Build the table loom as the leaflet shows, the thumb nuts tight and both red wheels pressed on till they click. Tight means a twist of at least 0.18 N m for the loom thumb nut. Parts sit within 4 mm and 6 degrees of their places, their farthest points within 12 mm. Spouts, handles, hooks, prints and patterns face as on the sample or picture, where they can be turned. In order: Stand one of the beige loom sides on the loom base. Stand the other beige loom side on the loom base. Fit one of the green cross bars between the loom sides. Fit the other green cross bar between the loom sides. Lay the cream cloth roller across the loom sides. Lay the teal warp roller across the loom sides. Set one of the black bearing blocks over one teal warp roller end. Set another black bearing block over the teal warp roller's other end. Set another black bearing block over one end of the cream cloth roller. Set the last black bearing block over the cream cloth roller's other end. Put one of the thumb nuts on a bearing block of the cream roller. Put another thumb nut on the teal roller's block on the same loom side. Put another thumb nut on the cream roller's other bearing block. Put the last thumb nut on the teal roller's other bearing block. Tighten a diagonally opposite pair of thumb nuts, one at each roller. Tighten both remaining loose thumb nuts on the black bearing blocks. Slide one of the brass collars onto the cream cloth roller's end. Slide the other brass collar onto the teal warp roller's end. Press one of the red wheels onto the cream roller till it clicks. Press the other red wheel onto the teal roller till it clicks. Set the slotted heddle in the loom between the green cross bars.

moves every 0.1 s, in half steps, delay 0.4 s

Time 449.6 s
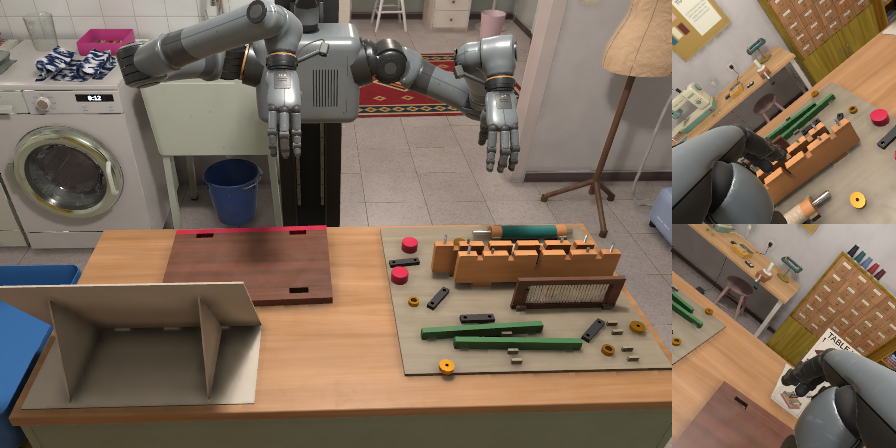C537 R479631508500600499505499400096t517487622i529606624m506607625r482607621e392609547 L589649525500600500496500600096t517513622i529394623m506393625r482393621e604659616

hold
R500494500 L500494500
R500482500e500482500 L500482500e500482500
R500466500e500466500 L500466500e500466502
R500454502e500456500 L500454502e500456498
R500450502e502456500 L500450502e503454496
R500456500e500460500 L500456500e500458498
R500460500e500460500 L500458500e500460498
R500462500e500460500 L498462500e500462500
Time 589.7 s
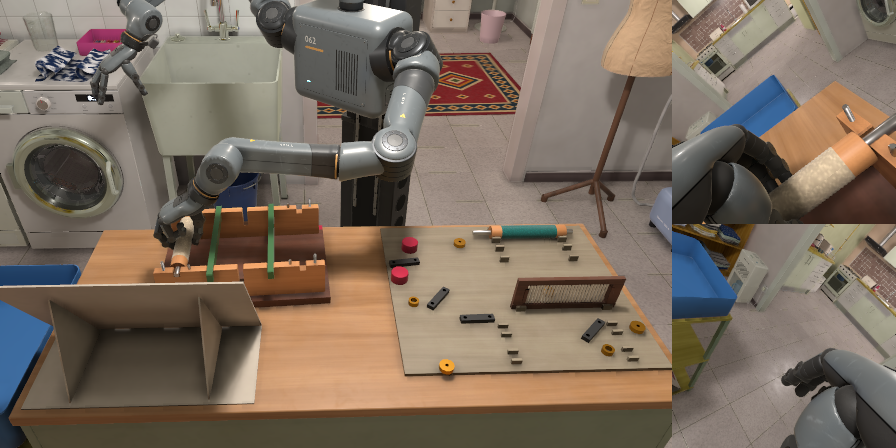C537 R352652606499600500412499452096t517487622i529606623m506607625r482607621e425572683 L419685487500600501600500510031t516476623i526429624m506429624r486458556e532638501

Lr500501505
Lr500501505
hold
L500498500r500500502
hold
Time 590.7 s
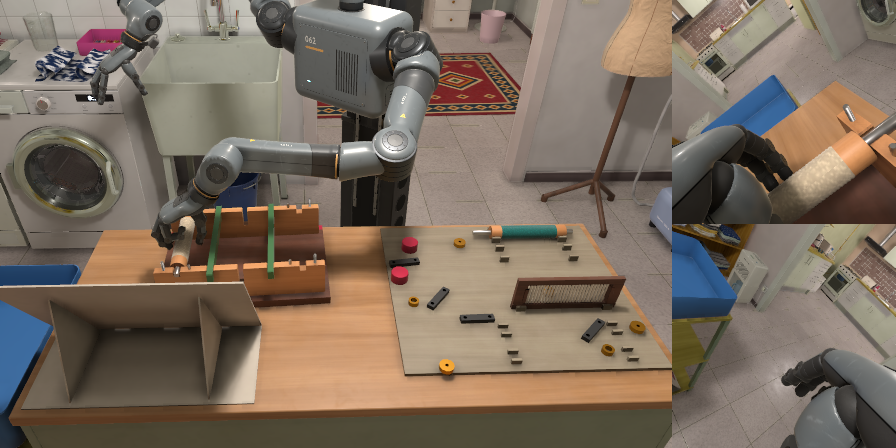C537 R352652606499600500412499452096t517487622i529606623m506607625r482607621e425572683 L419685486500600501600500510048t516485623i526421624m506421625r487460566e532638501

L500426500
L498434501
L498454501
L500476500
L502492499
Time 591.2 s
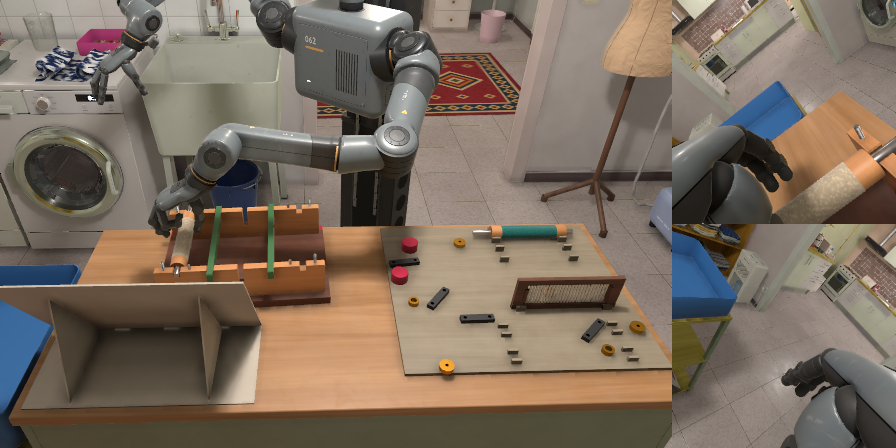C537 R352652606499600500412499452096t517487622i529606623m506607625r482607621e425572683 L419675486500600501599500510048t516485623i526421624m506421625r487460566e532635500

hold
hold
L500500500
hold
B500500502
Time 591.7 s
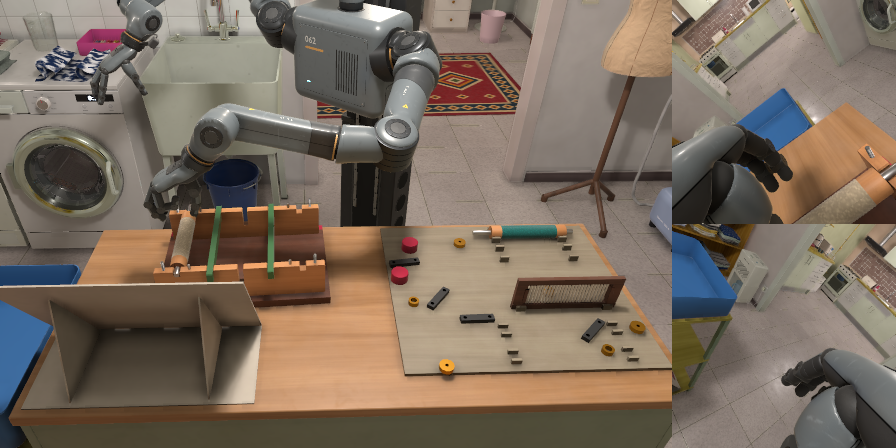C537 R352652606499600500412499452096t517487622i529606623m506607625r482607621e425572683 L419666486500600501600500510048t516485623i526421624m506421625r487460566e531630498

B500500507
B500500517
B500500529
R503498496 L503500496 B500500539
R502498495 B500500547
L504500498 B500500554
B500500561
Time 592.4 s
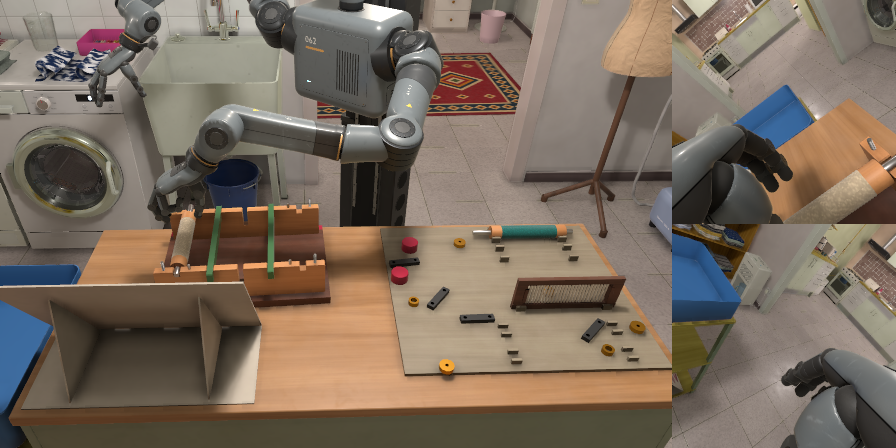C537 R352652601500600499414499449096t517487622i529606623m506607625r482607621e424572681 L423666484500600501599500513048t516485623i526421624m506421625r487459566e533630499

R502500499 L502500499 B500500567
B500500572
B500500576
B500500579
B500500580
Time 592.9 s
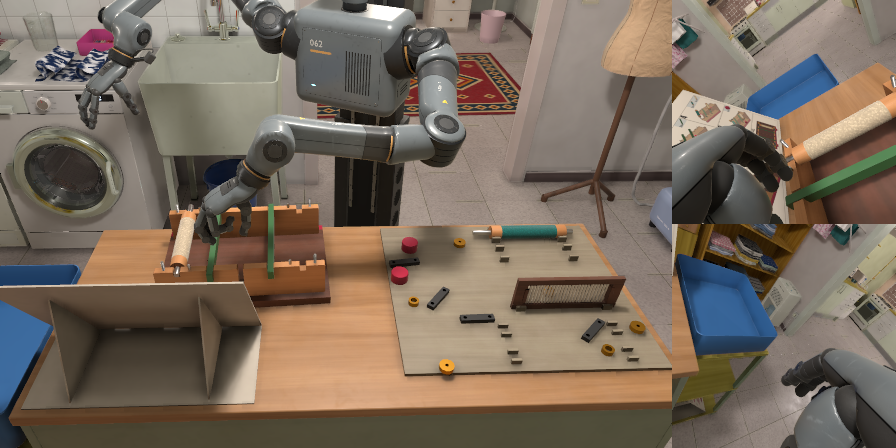C537 R359652568500600499426499433096t517487622i529606623m506607625r482607621e413572662 L452666467500600501595500533048t516485623i526421624m506421625r487460566e555630504

L502500502 B500500580
B500500578
B500500574
B500500571
B500500565
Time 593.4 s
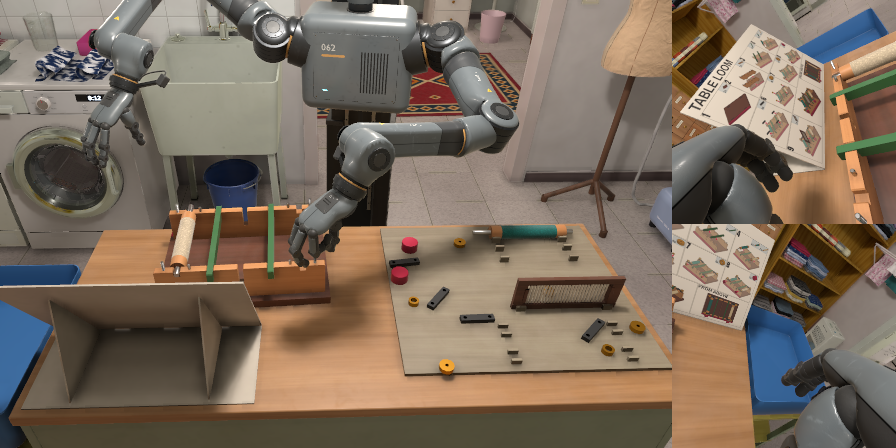C537 R380652523500600500449499414096t517487622i529606623m506607625r482607621e405572630 L498666454500600501581500559048t516485623i526421624m506421625r487459566e586630519

B500500559
L498498501 B500500551
B500500543
R497500501 B500500534
B500500524
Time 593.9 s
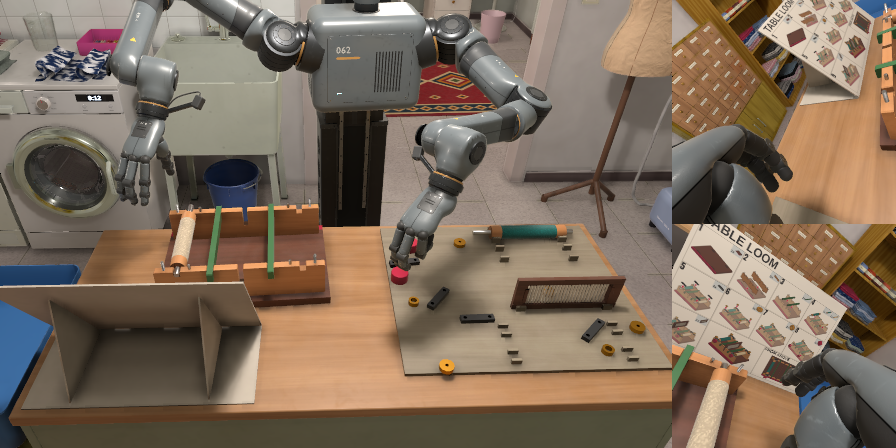C537 R410652490500600499473499404096t517487622i529606623m506607625r482607621e405572599 L543666455499600501562500578048t516485623i526421624m506421625r487459566e610630542

R497500501 L496500498 B500500514
R497500503 B500500505
hold
hold
hold
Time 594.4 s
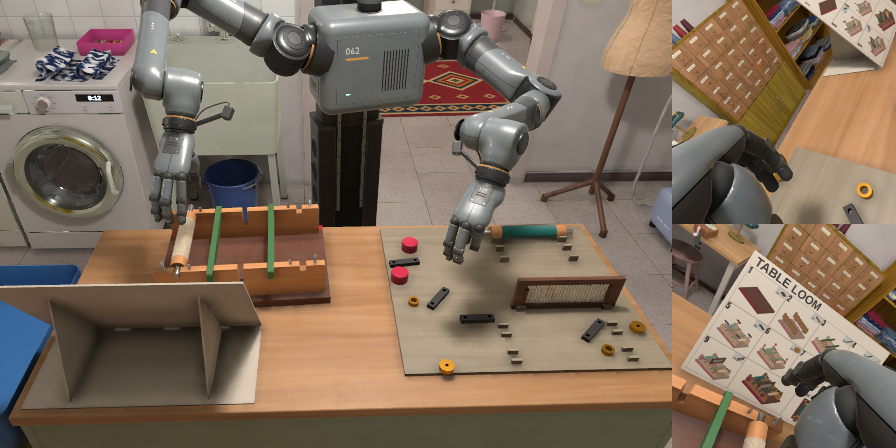C537 R428652477500600499487499401096t517487622i529606623m506607625r482607621e409572581 L565666460499600500551500586048t516485623i526421624m506421625r487460566e621630557

hold
hold
E490502
E464506
E432511
